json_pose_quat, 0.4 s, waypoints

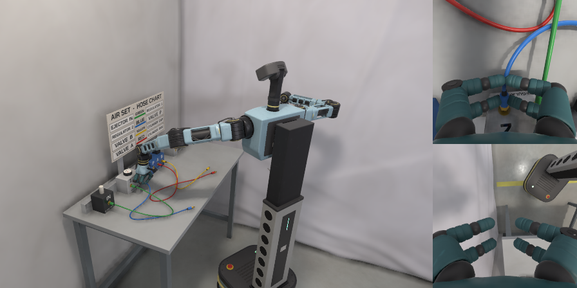R 318 -410 240, 0 0 -100, -50 87 0, 26, tips 19 -21 109, 19 22 109, -19 21 109, -19 -21 109. L 457 563 29, -4 8 -100, -50 86 9, 0, tips 18 7 107, 19 -7 106, -19 -12 106, -19 10 107. Base. Camera -932 1106 971, 72 -55 -42, -59 -81 4
{"right": {"position": [0.318, -0.410, 0.240], "rotation": [0.000, -0.257, 0.966, 0.001], "gripper": 0.026, "thumb": [0.019, -0.021, 0.109], "index": [0.019, 0.022, 0.109], "middle": [-0.019, 0.021, 0.109], "ring": [-0.019, -0.021, 0.109]}, "left": {"position": [0.457, 0.563, 0.029], "rotation": [0.010, 0.261, -0.964, -0.045], "gripper": 0.000, "thumb": [0.018, 0.007, 0.107], "index": [0.019, -0.007, 0.106], "middle": [-0.019, -0.012, 0.106], "ring": [-0.019, 0.010, 0.107]}, "base": [0.000, 0.000, 0.000]}

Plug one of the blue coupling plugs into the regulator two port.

{"right": {"rotation": [0.000, -0.257, 0.966, 0.000], "thumb": [0.019, -0.022, 0.109], "index": [0.019, 0.021, 0.109]}, "left": {"position": [0.467, 0.569, 0.029], "rotation": [0.010, 0.262, -0.964, -0.044], "thumb": [0.018, -0.005, 0.096], "index": [0.019, 0.011, 0.089], "middle": [-0.019, 0.007, 0.090], "ring": [-0.019, -0.008, 0.090]}}
